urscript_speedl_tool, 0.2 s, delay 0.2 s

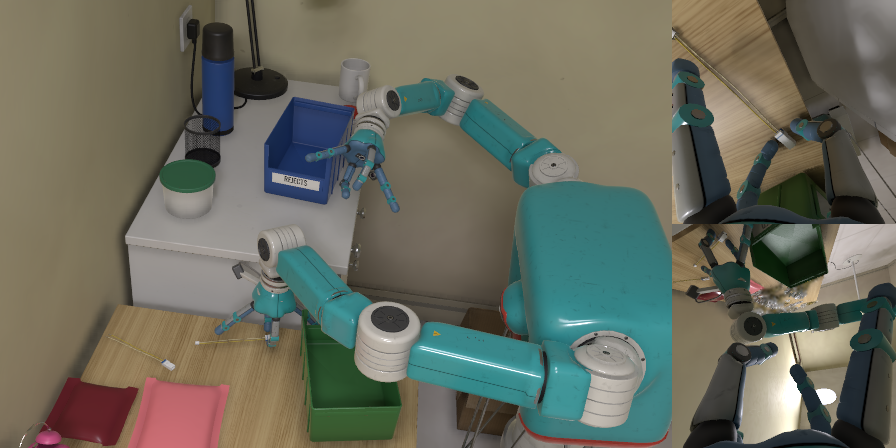R 100 789 1178, -23 35 -91, 42 -81 -42, 24, tips 0 -18 123, 96 0 109, 0 19 123, -96 0 109. L -34 1056 1057, -6 100 -2, -20 1 98, 24, tips 0 19 123, 97 0 108, 0 -19 123, -96 0 108. Camera 1068, 5 59 80, 100 -9 0

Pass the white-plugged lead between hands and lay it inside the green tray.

speedl(in_tool([0.000, 0.000, 0.000, 0.00, 0.00, 0.00]), a=5) # right
rq_move(207) # right
set_thumb([0.000, 0.000, 0.000]) # right
set_index([0.000, 0.000, 0.000]) # right
set_middle([0.000, 0.000, 0.000]) # right
set_ring([0.000, 0.000, 0.000]) # right
speedl(in_tool([0.000, 0.000, 0.000, 0.00, 0.00, 0.00]), a=5) # left
rq_move(228) # left
set_thumb([0.000, 0.000, 0.000]) # left
set_index([0.000, 0.000, 0.000]) # left
set_middle([0.000, 0.000, 0.000]) # left
set_ring([0.000, 0.000, 0.000]) # left
